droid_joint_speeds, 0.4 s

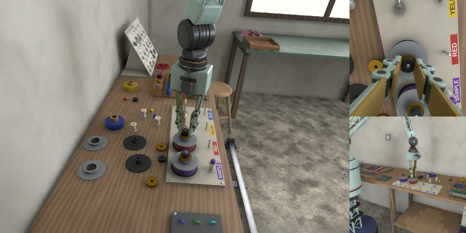R joints 58 46 118 0 16 49, 386 -569 99, 0 0 -100, -96 29 0, 26. Torso joints 228. Base. Camera 435 146 610, 0 -84 -55, -100 -4 6

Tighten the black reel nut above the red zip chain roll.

[0.00, 0.00, 0.00, 0.01, 0.00, 1.53, 0.90, 0.000, 0.000, 0.000, 0.000]
